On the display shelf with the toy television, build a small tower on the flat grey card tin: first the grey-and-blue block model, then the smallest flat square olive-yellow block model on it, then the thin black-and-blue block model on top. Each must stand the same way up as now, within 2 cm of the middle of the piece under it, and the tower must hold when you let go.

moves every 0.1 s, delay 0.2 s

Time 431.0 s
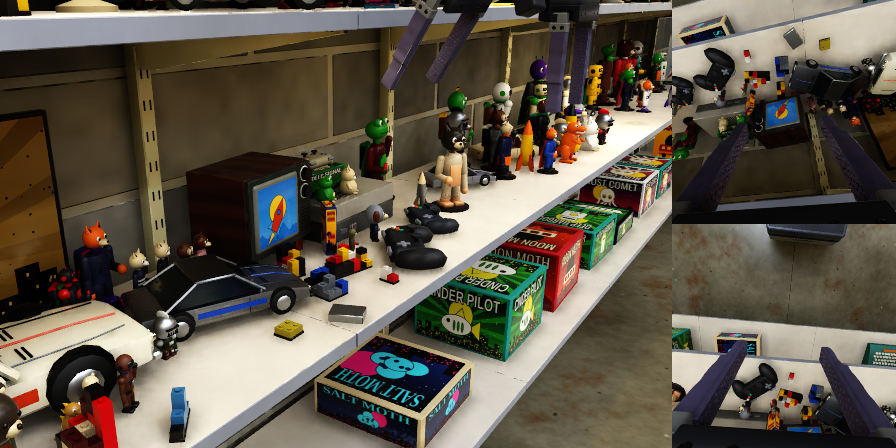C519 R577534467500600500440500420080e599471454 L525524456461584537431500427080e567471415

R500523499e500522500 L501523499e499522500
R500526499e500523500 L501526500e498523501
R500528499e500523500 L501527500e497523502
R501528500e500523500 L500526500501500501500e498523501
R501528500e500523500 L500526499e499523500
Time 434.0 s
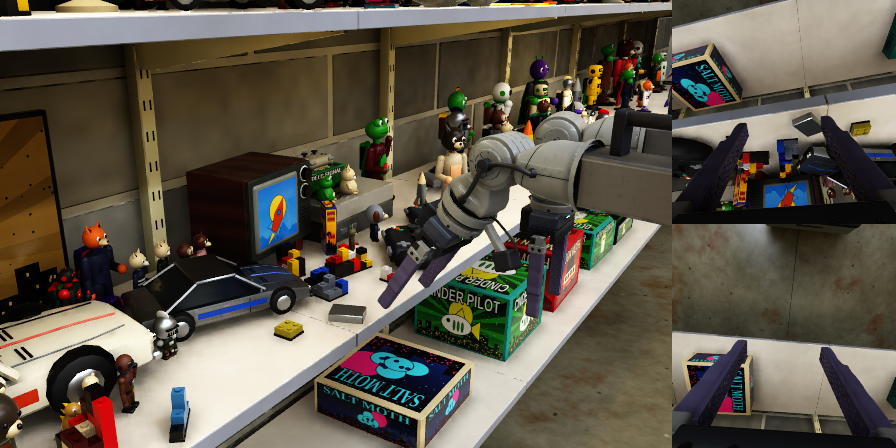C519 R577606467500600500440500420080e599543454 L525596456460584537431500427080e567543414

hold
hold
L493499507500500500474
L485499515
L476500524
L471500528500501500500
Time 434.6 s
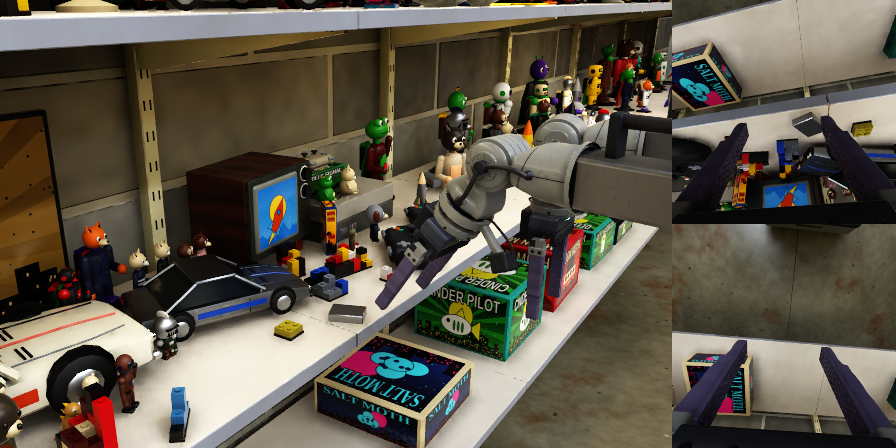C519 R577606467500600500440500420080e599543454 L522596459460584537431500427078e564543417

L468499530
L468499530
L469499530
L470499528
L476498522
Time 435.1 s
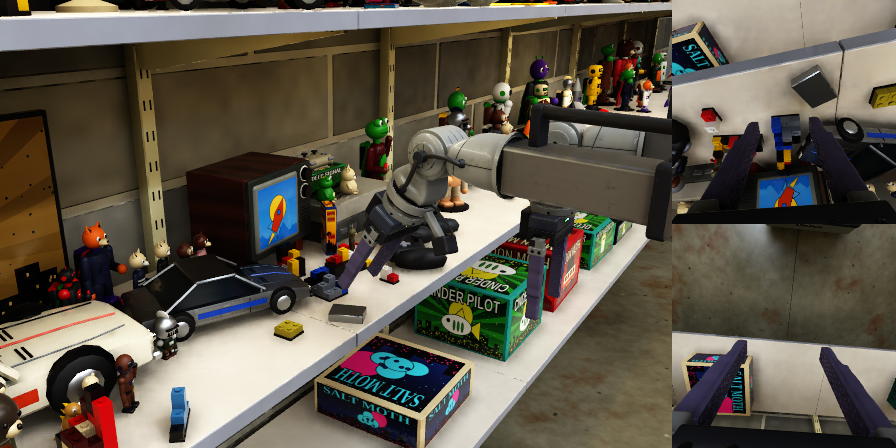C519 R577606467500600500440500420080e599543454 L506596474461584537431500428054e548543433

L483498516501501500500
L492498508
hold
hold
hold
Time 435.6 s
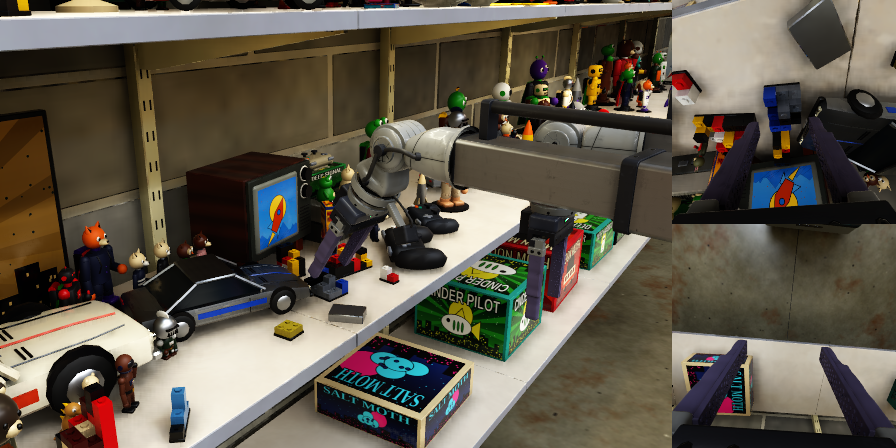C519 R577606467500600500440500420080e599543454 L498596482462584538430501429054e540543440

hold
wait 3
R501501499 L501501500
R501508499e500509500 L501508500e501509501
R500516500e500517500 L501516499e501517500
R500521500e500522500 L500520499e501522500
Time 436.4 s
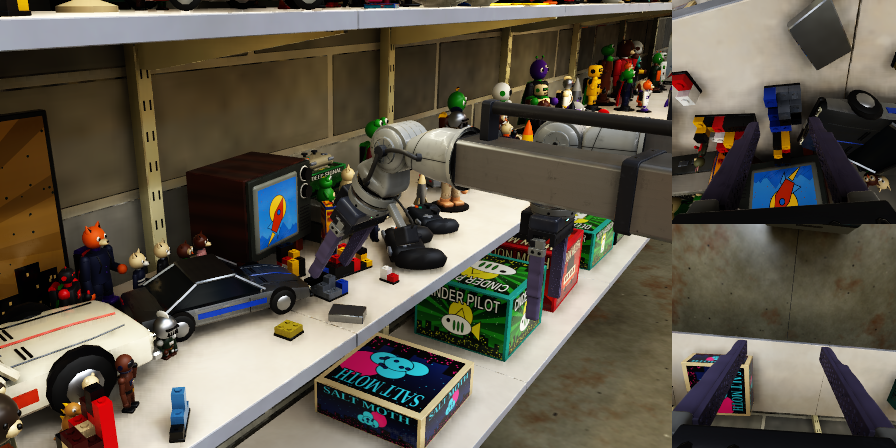C519 R578607467500600500440500420080e599544454 L498597482461584538430501429054e540544440

R500518500e500519500 L500518500e501519500
R501511499e501512500 L500510500e501512501
hold
L501498499
hold
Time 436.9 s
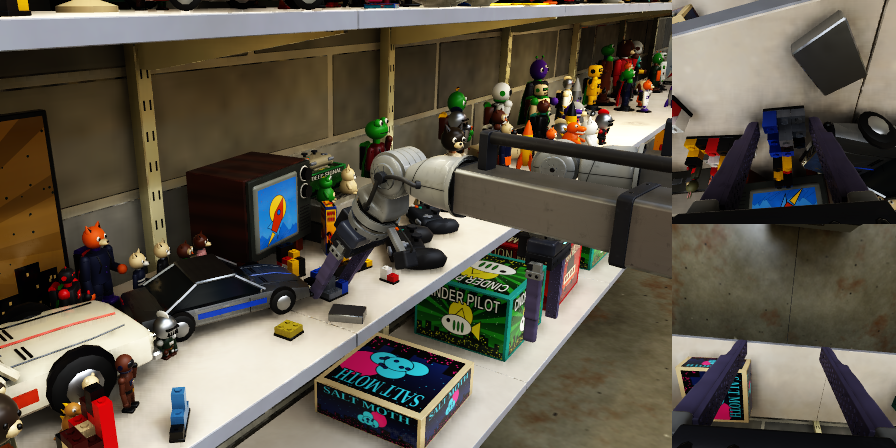C519 R578615467500600500440500420080e599552454 L498605482461584539430501429054e540552440

hold
R500499500 L501499500500500500496
hold
hold
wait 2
L500499499500500500496
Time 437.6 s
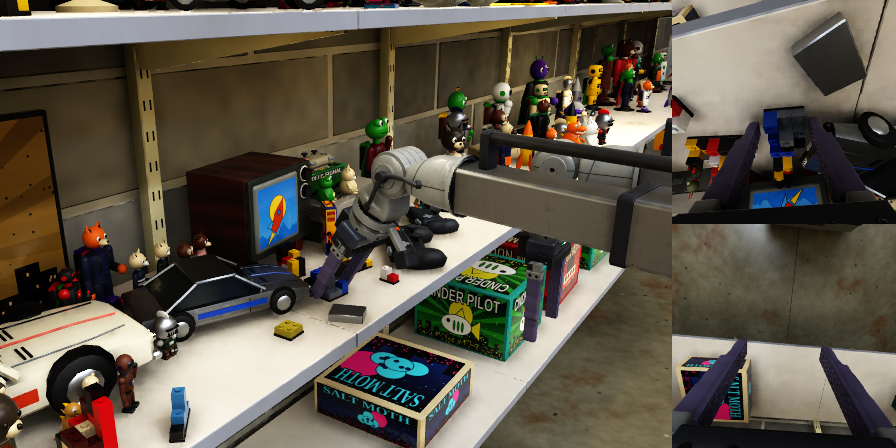C519 R577615467500600500440500420080e599552454 L499605482461584538430501429050e540552440

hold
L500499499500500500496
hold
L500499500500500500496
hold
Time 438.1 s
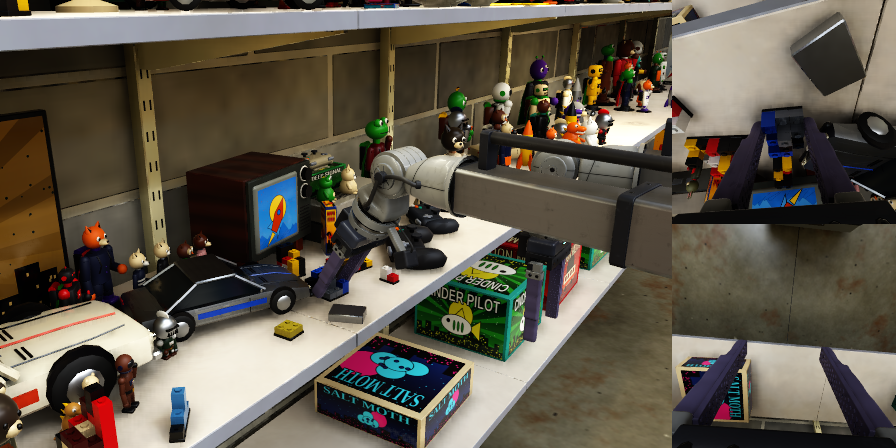C519 R577615467500600500440500420080e599552454 L498605482461584538430501429042e540552440

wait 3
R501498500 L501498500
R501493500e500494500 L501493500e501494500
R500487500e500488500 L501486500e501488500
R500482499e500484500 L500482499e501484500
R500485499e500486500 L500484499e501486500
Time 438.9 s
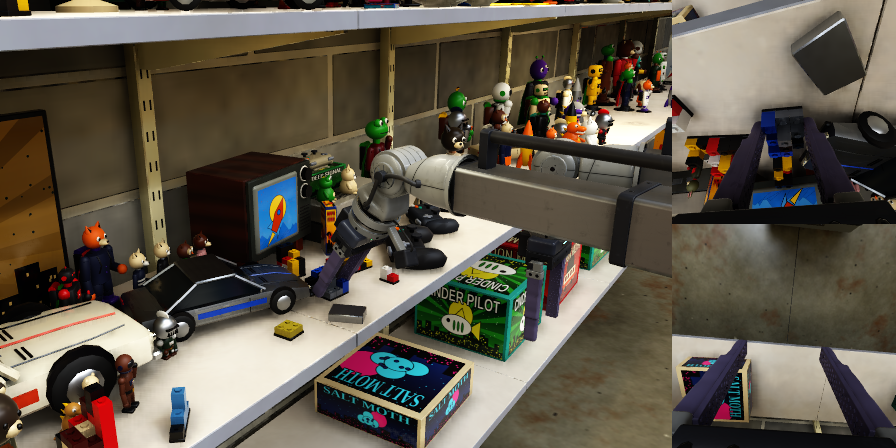C519 R578613467500600500440500420080e599550454 L498603482462584538430501429041e540550440

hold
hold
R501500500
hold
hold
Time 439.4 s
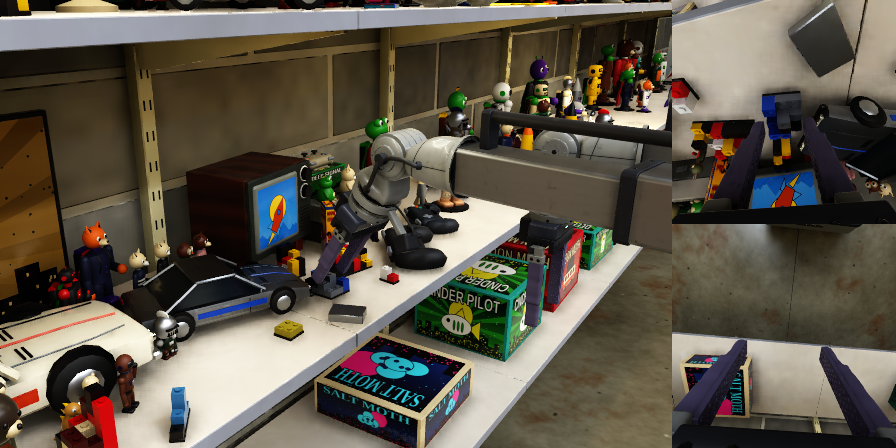C519 R577609467500600500440500420080e599546454 L498599482461584538430500429042e540546440

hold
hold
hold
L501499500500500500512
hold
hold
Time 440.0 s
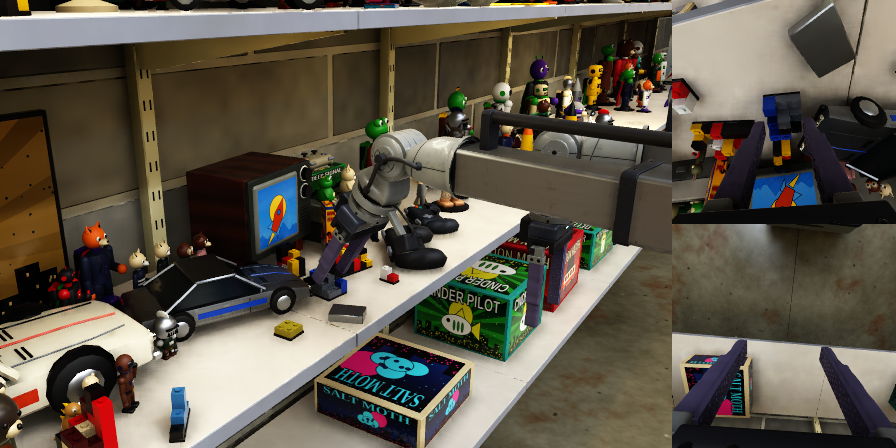C519 R578609467500600500440500420080e599546454 L498599482461584538430500429038e540546440

hold
hold
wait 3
R500500499 L500500499
R500506499e500507500 L500505499e501507500
R500512500e500513500 L500512500e501513500
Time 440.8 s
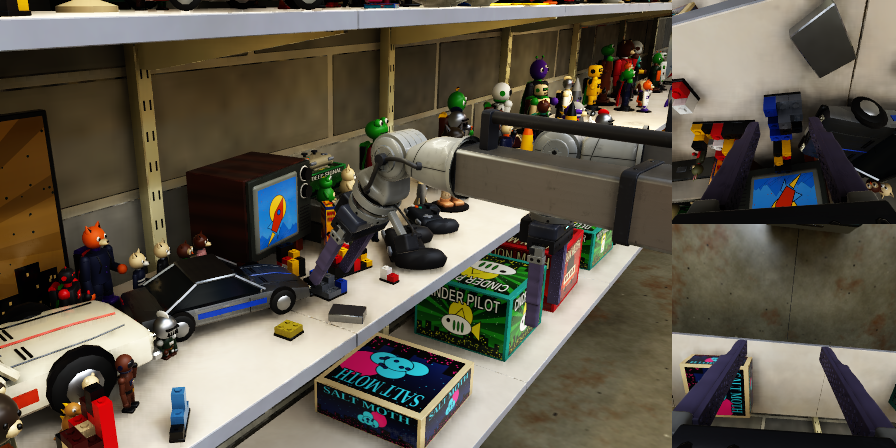C519 R578609467500600500440500420080e599546454 L498599482461584538430500429053e540546440

R501515500e500516500 L501515500e501516501
R501511500e500512500 L501511500e501512500
hold
hold
hold
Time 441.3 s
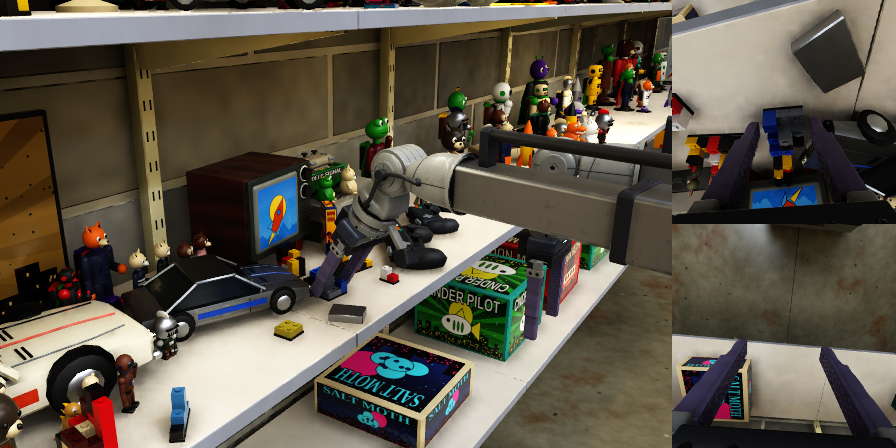C519 R578615467500600500440500420080e599552454 L498605482461584538430500429053e540552440

L500498499500500500496
hold
hold
hold
L501499500500500500496
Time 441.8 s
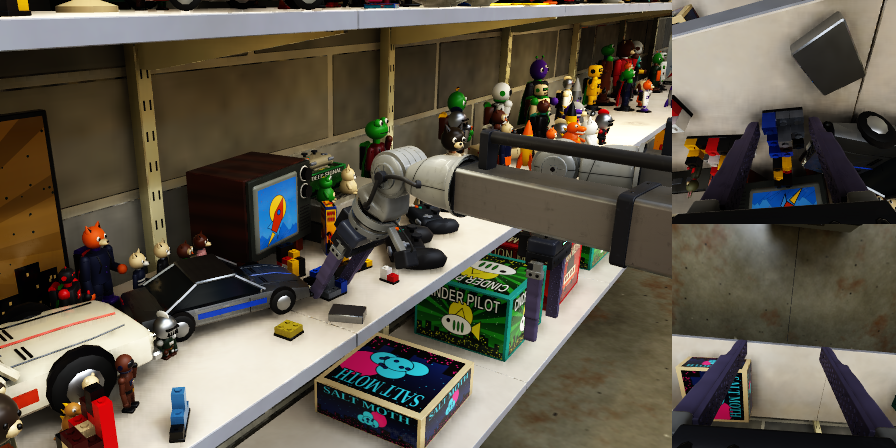C519 R578614467500600500440500420080e599552454 L498604482461584538430500429049e540552440

hold
L501499500500500500496
hold
L500499500500500500496
hold
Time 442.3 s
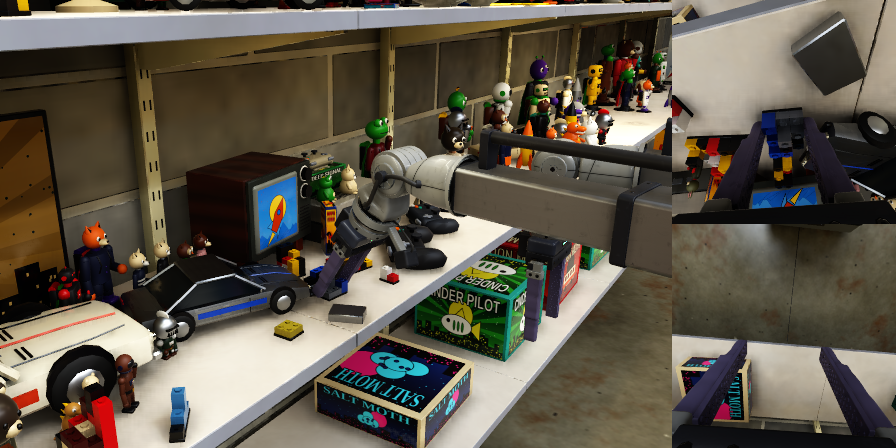C519 R578614467500600500440500420080e599552454 L498604482461584538430500429042e540552440

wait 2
R500497499 L501497499
R500491499e500493500 L501491499e501493500
R500485500e500486500 L500484499e501486500
R501482500e500484500 L500482500e500484500
R501487500e500489500 L500487500e500489500
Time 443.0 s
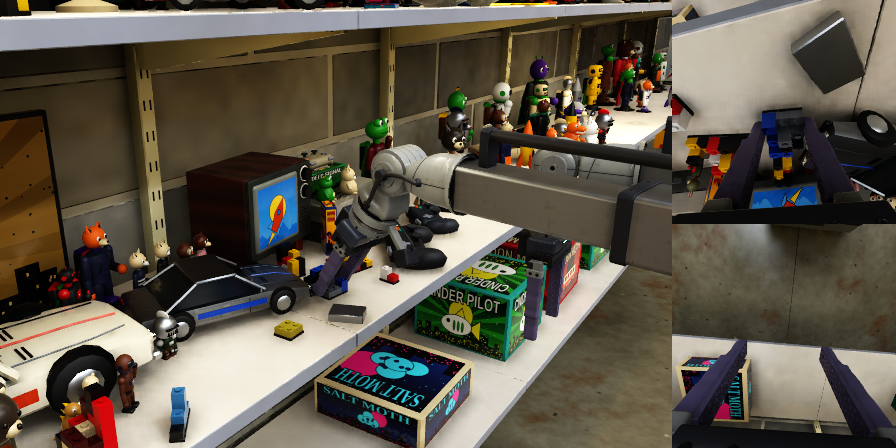C519 R577613467500600500440500420080e599549454 L498603482461584538430500429041e540549440

hold
hold
hold
L506499487500499501500
L511498473
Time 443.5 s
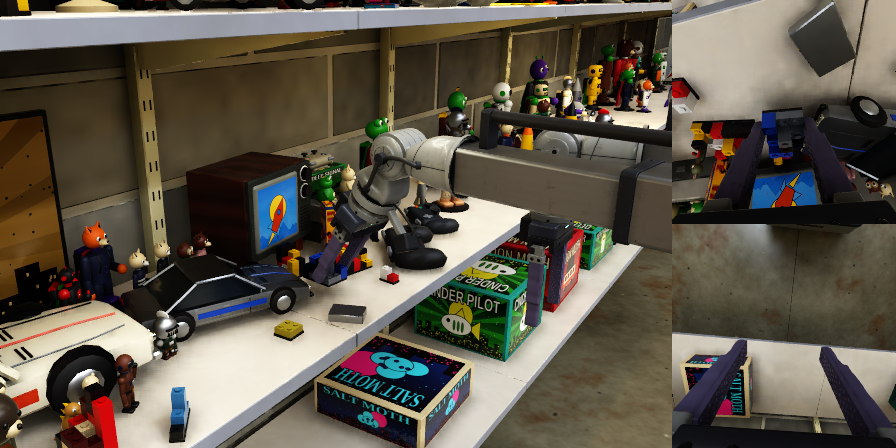C519 R578609467500600500440500420080e599546454 L498599482461584538430500429041e540546440

L516498460500498501500
L518499455500498500500
L516499460
L512499472500499500500
L506499486
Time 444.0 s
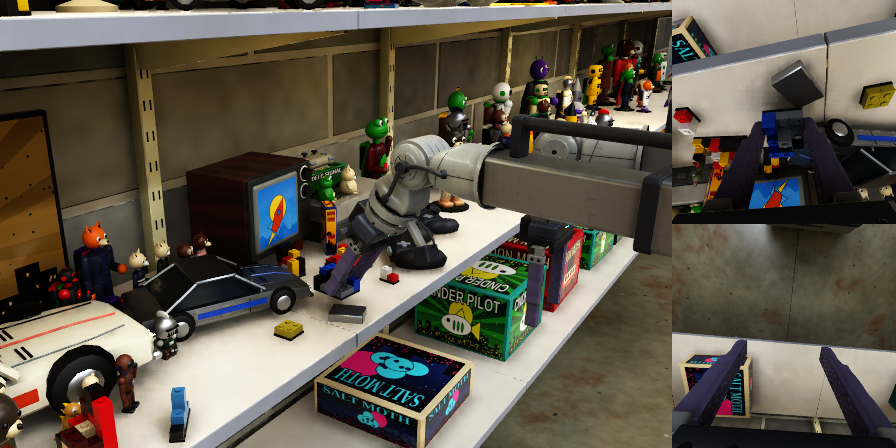C519 R578609467500600500440500420080e599546454 L505599465460584537432500427041e549546423

L502500495
hold
hold
hold
R500501499 L501500500
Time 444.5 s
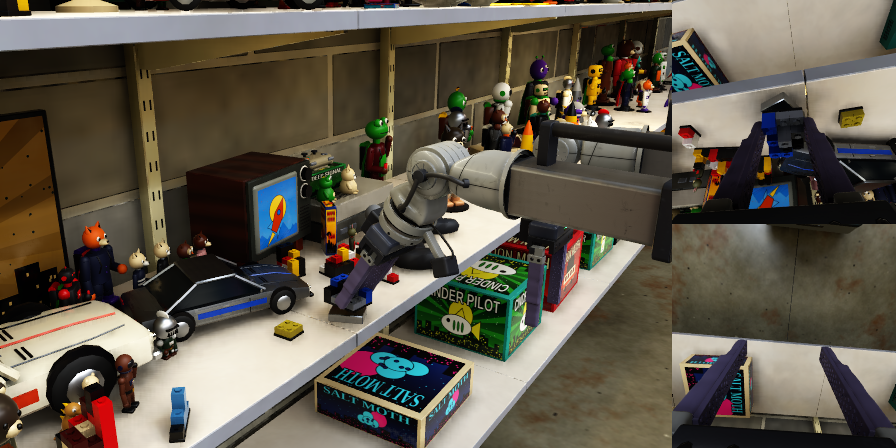C519 R578609467500600500440500420080e599546454 L507599460460584537432500426041e550546420

R500505499e500506500 L501504500e500506500
R500508500e500509500 L500508500e500509500
R501506500e500507500 L500506499e499507500
hold
hold
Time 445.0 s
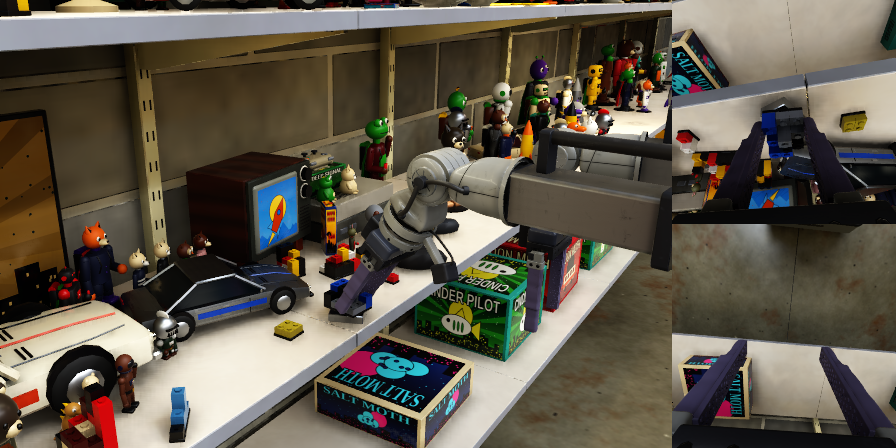C519 R577611467500600500440500420080e599549454 L507601460460584537432500426041e551549420

hold
hold
L500499500500500500516
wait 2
L501499500
hold
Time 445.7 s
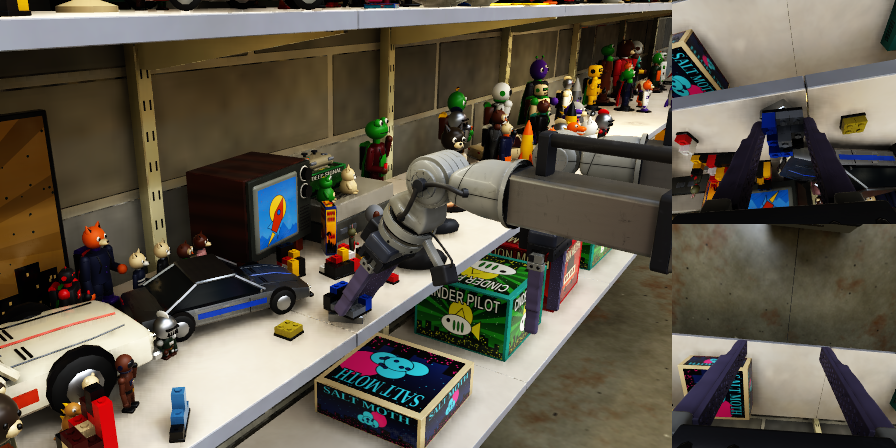C519 R578611467500600500440500420080e599549454 L507601460460584537432500426051e550549420

hold
hold
hold
L507497494501500501500
L514494487503500503500
L522492480504500504500
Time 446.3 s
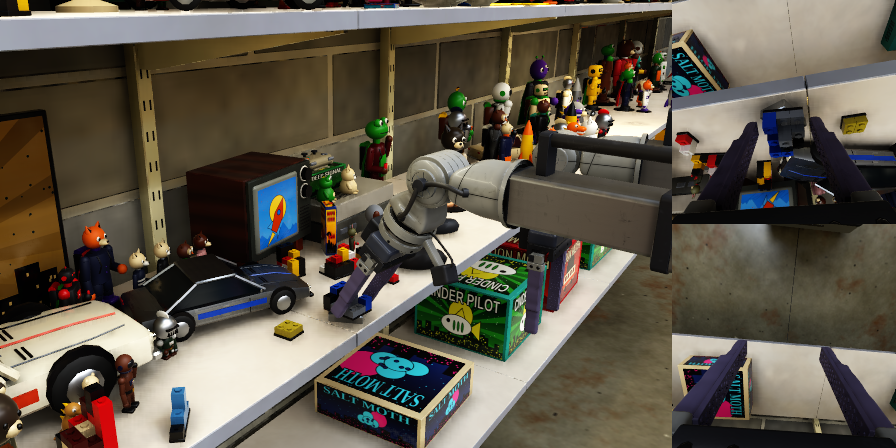C519 R578611467500600500440500420080e599549454 L508601459459583537432500426057e552549419

L523491476504500505500
L509493471503498503500
L491496469501496502500
L475499476500495500500
L467501484499494499500
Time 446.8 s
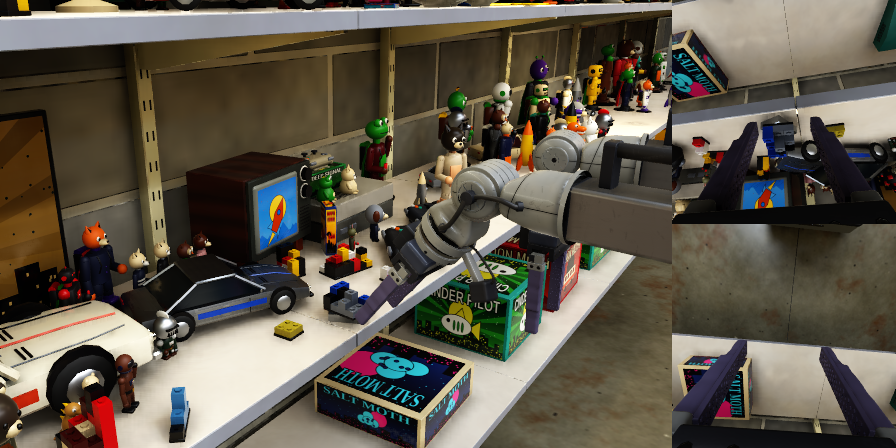C519 R578611467500600500440500420080e599549454 L513598446454579540434500425057e561549405

L462502494499494498500
L463503500498494498500
L470503503498496498500
L479501503499497499500
L490500501
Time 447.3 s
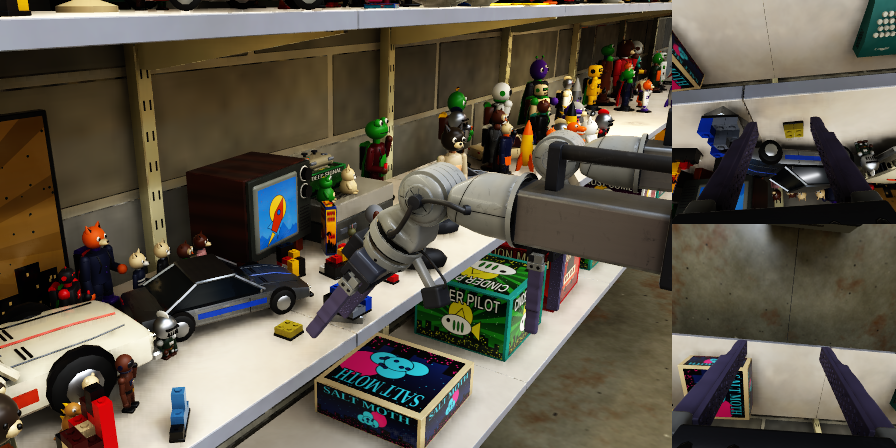C519 R578611467500600500440500420080e599549454 L495600443453581534442500419057e545549407

L497499500500499500500
hold
L501499500
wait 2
L498501502499500499485
L494504505498500497500
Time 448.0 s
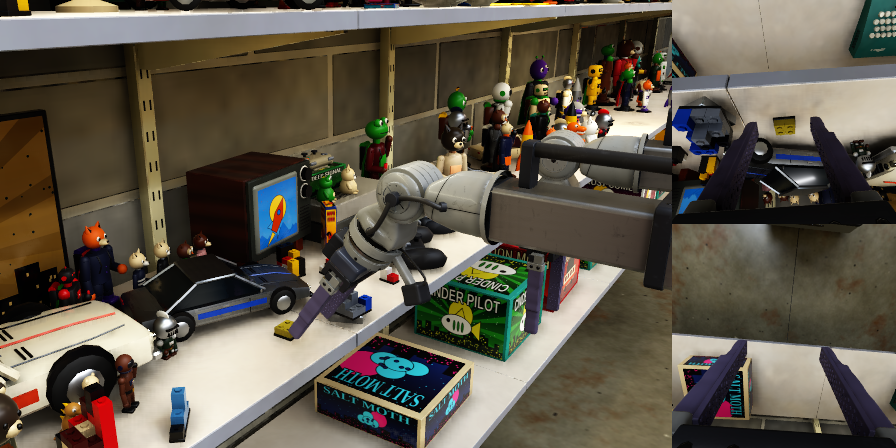C519 R578611467500600500440500420080e599549454 L492600444452582533443500418057e542549408

L490506507497499495500
L488506508496499495500
L487506509496500495500
L488505509497500495500
L489503507498500496500
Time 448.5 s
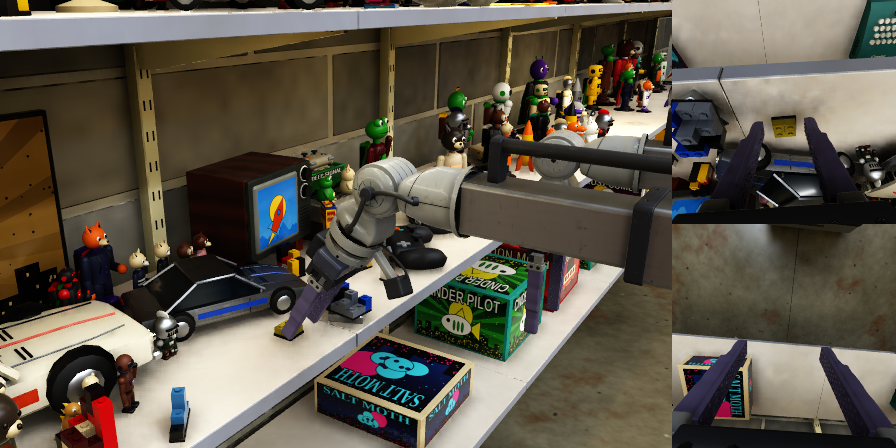C519 R578611467500600500440500420080e599549454 L487603447458587528444500417042e534549415

L493502505
L497500502499500499500
hold
L500499500
hold
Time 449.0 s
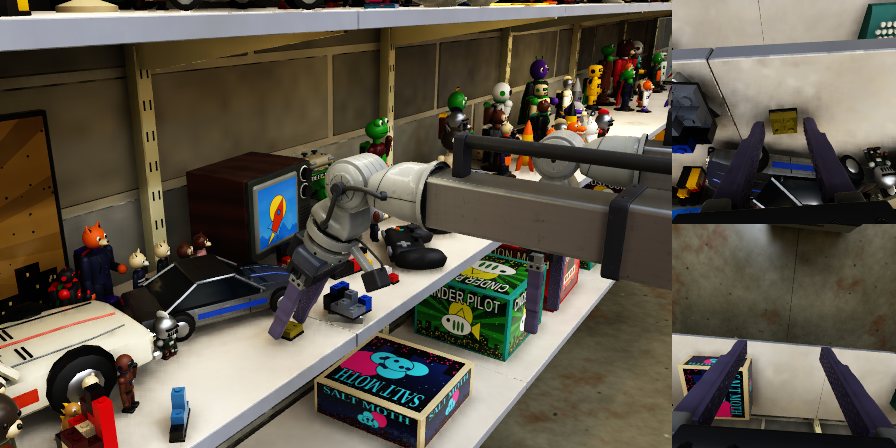C519 R578611467500600500440500420080e599549454 L484604450462589526444500417042e528549419

hold
L501499500500500500496
hold
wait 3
L500498500500500500496
hold
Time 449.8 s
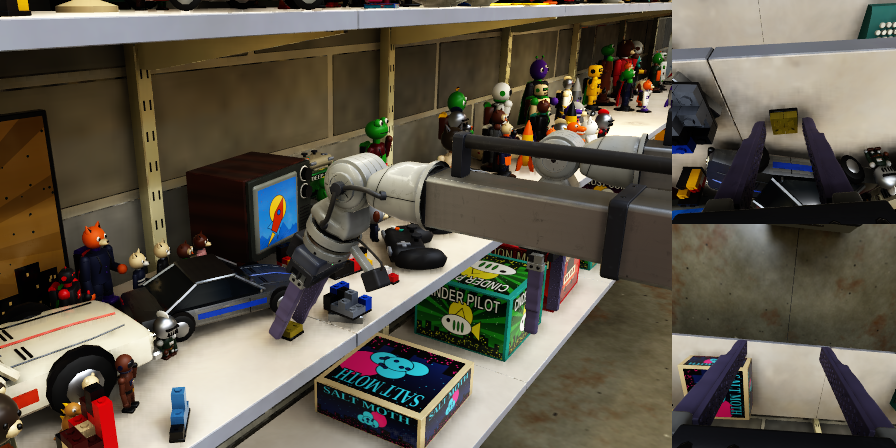C519 R578611467500600500440500420080e599549454 L484605450462589525444500417038e528549419

L501499499500500500496
L501499499
L501498499500500500496
L500498500
L500498500500500500496
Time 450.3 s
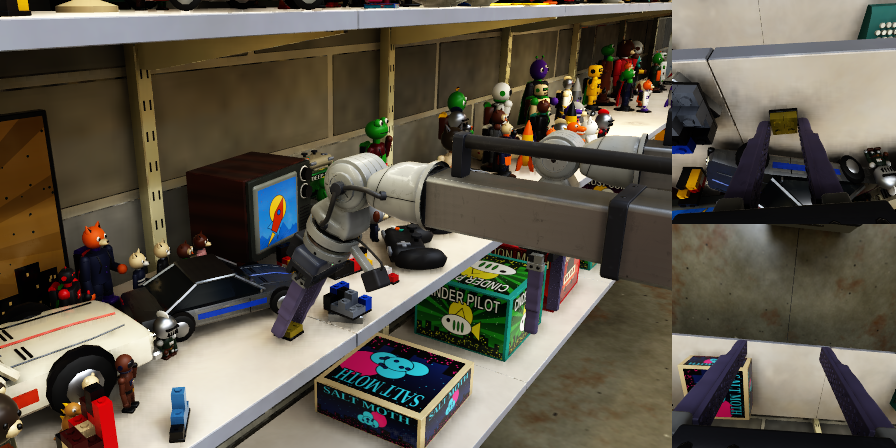C519 R578611467500600500440500420080e599549454 L484605450462589525444500417027e528549419

hold
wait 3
R500497500 L501496500
R500490500e500491500 L501490500e500491500
R501481500e500483500 L501481500e501483499
R501474499e500478500 L501474499e501478499
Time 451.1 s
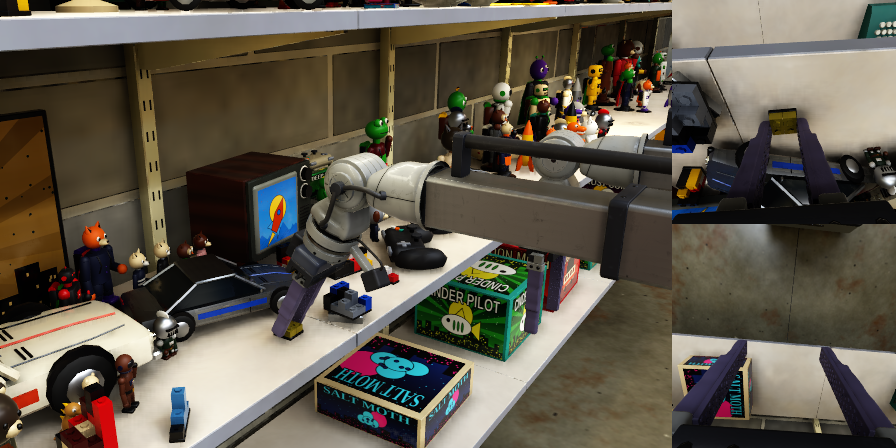C519 R577611467500600500440500420080e599547454 L484604450462589526444500417027e528547419

R501472499e500476500 L501471499e502476498
R500474500e500477500 L500473500e501477499
R500479500e500480500 L500479500e499480501
R500487500e500488500 L500488500e499488500
hold
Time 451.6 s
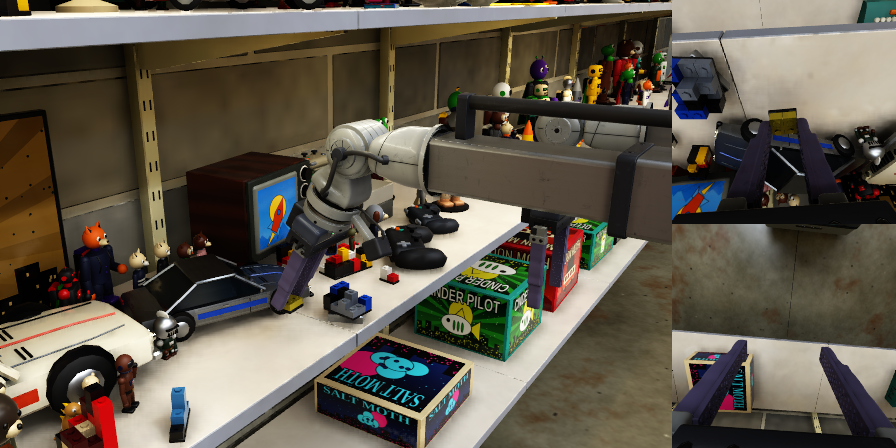C519 R577599467500600500440500420080e599535454 L484592450462589526444500417027e528535419

hold
R501500500 L512499508501502500500
L524498517501504500500
L536498526500507501500
L540499528500508500500
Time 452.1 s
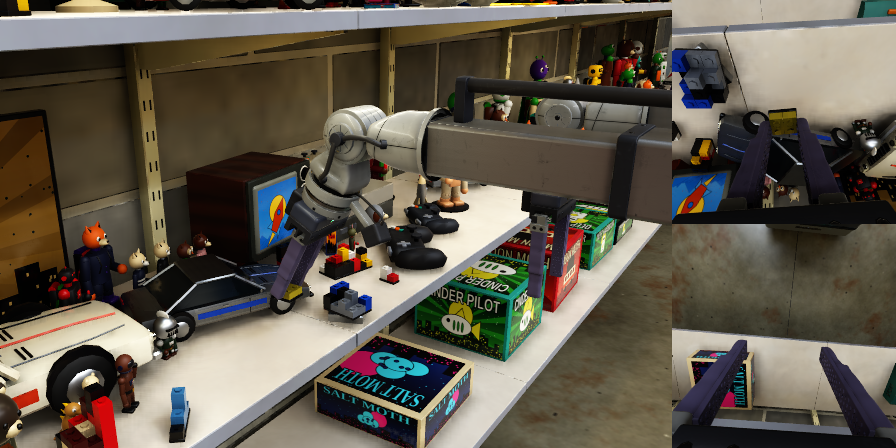C519 R577597467500600500440500420080e599535454 L487591452463589527442501418027e531535421

L536499525500507500500
L526499518500504500500
L513499509500502500500
L505499503
hold
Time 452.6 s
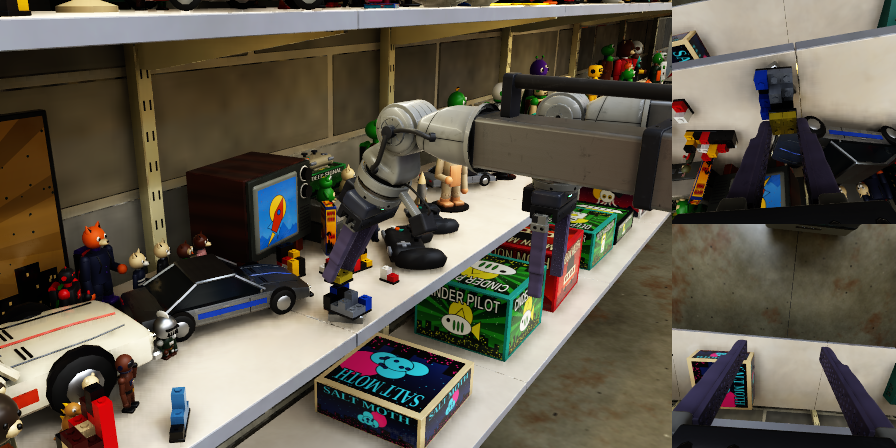C519 R578597467500600500440500420080e599535454 L503590464465589530434500425027e544535428

hold
R500501499 L500500499
R500505499e500506500 L500504500e500506499
R500508499e500509500 L500508500e500509499
R501507500e500508500 L500506500e500508500
R501502500
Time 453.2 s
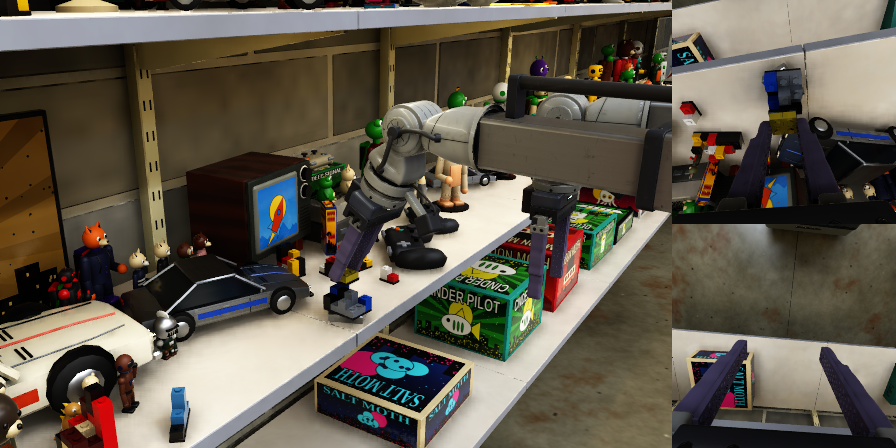C519 R577599467500600500440500420080e599537454 L503592464465589530434500425027e543537428

hold
L501498499
hold
hold
L500499500500500500515
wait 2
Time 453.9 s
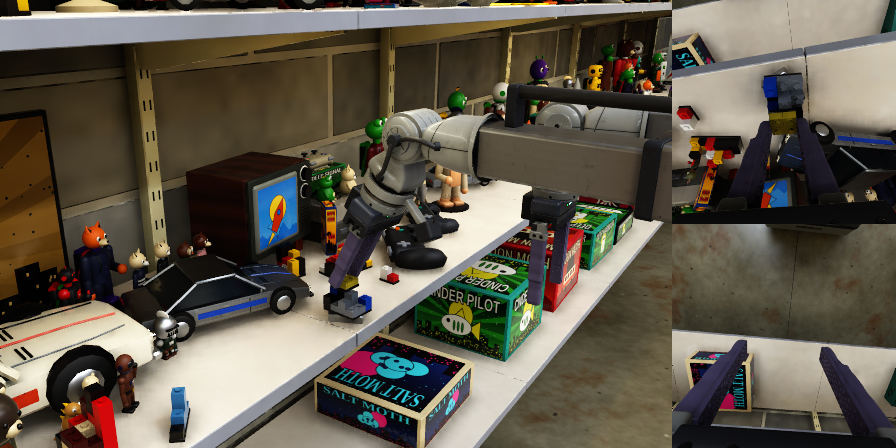C519 R578600467500600500440500420080e599537454 L504593464465589530434500425027e543537428

hold
hold
hold
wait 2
L511496491502500502526
L520494482503500503500
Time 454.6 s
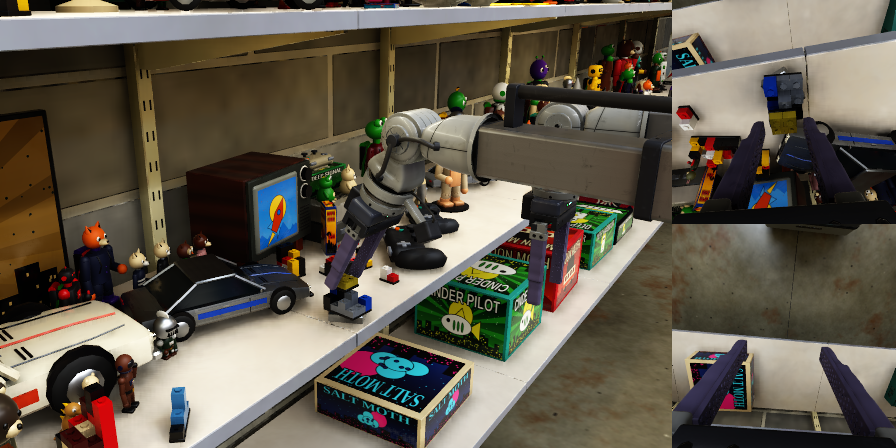C519 R578600467500600500440500420080e599537454 L503593464466589530434500425042e543537428

L526492470504499504500
L520492464504496505500
L498494459502490503500
L475497459501486501500
L461499460500483500500
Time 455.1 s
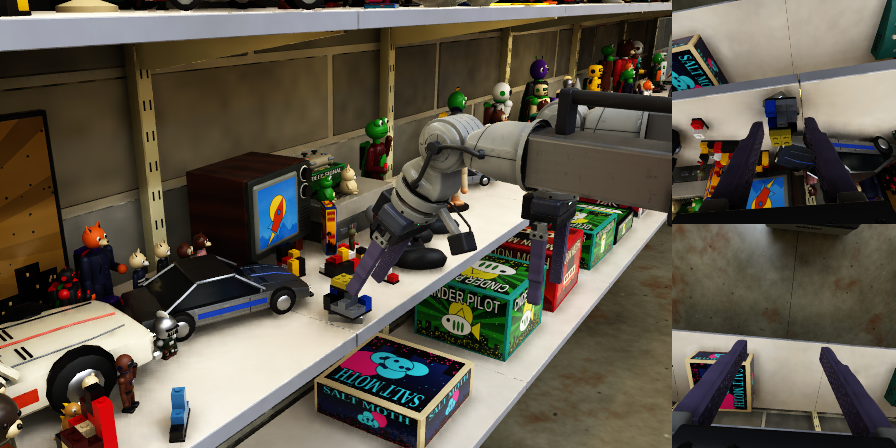C519 R578600467500600500440500420080e599537454 L512591451459585534437500422053e556537412

L458499459500482500500
L459498460500483501500
L459498460500483501500
L460498460500483501500
L459498459500482501500
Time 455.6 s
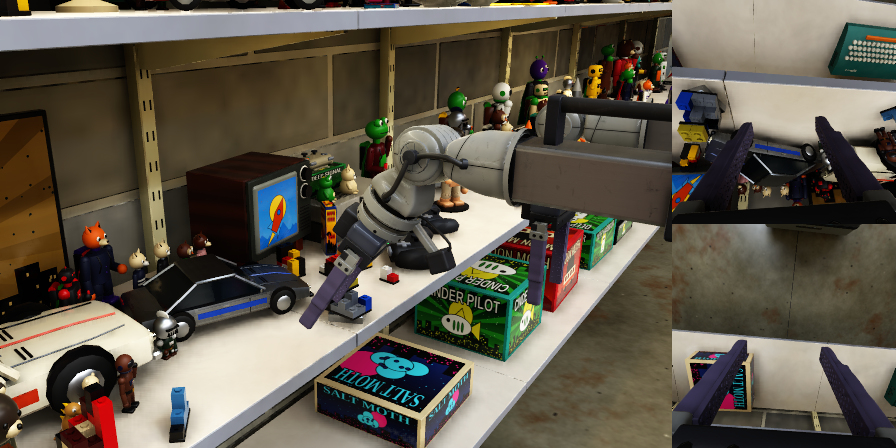C519 R578600467500600500440500420080e599537454 L492590431450584521462501407068e542537402

L460497460499483501500
L459497460499483502500
L460498460500483501500
L461499461500483500500
L469500468500486499500
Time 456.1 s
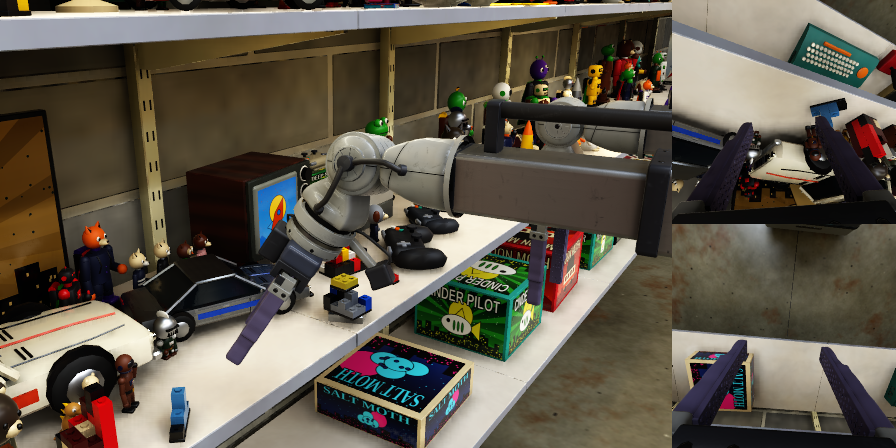C519 R578600467500600500440500420080e599537454 L470590410445583504492500400068e525537394

L479501479500491498500
L490500489500495499500
L498499496
hold
hold
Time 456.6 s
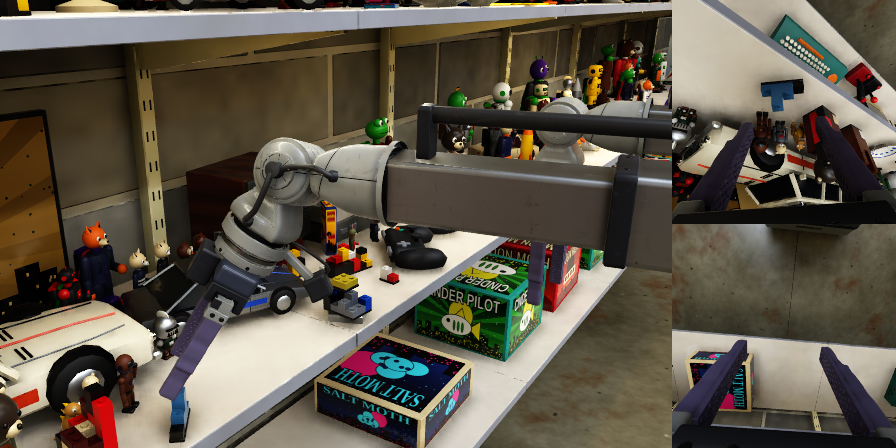C519 R577600467500600500440500420080e599537454 L458591398447585495510500401068e514537391

hold
R500501500 L500501500
R500508500e500509500 L500507500e499509501
R501516500e500517500 L501516500e499517501
R501523500e500522500 L501523500e498522501
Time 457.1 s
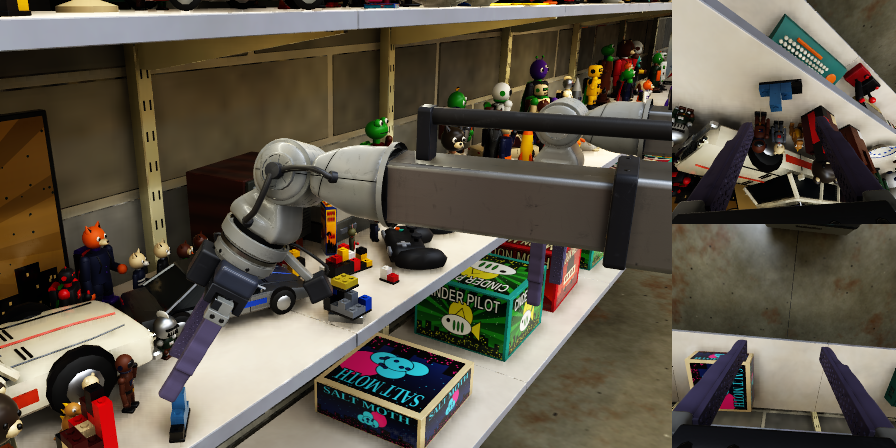C519 R577601467500600500440500420080e599539454 L458592398447584495510500401068e514539391

R501526500e500524500 L501526500e497524501
R500524500e500524500 L500524500e498524500
R500519500e500520500 L500518500e500520501
hold
R501501499 L501501500
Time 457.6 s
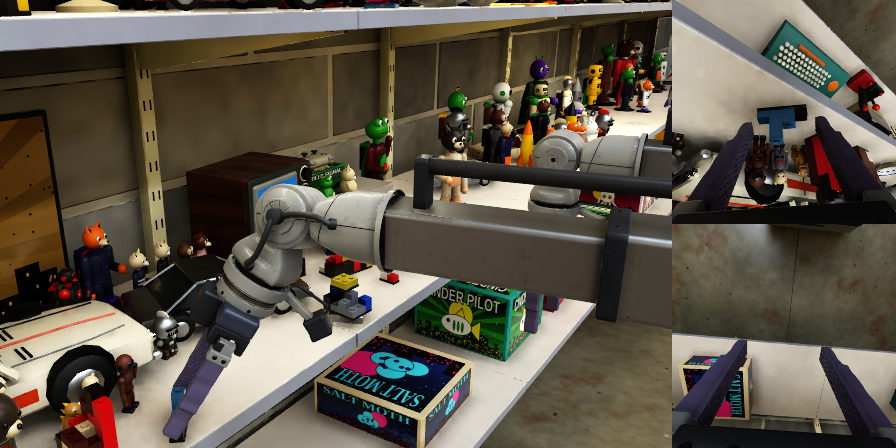C519 R577613467500600500440500420080e599551454 L458604398447585495510500401068e514551391

hold
hold
hold
L501499500500500500496
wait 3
L500498500500500500496
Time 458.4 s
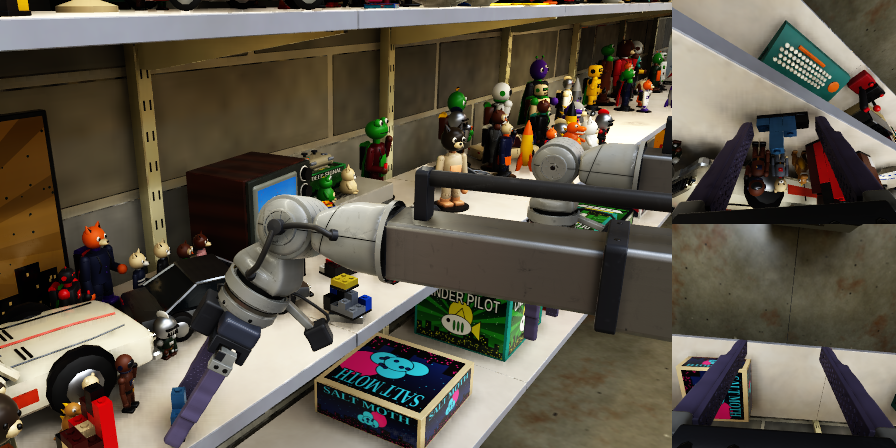C519 R577614467500600500440500420080e599551454 L458604398447585495510500401064e514551391

hold
L501498500500500500496
hold
L501499500500500500496
hold
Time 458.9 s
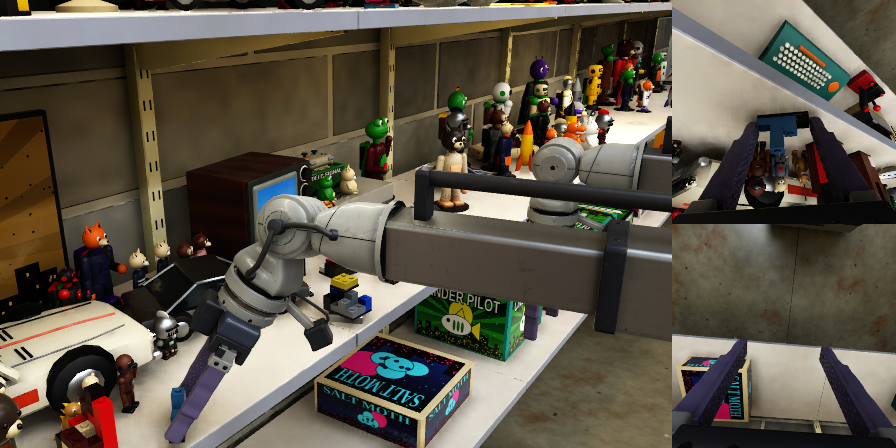C519 R577614467500600500440500420080e599551454 L458604398447584495510500401056e514551391

L500499500500500500496
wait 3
R500497500 L501497500
R500491500e500492500 L501491500e500492500
R501482500e500484500 L501482500e500484500
R501474500e501478500 L501474500e501478500
R501470500e500476500 L500469499e503476500
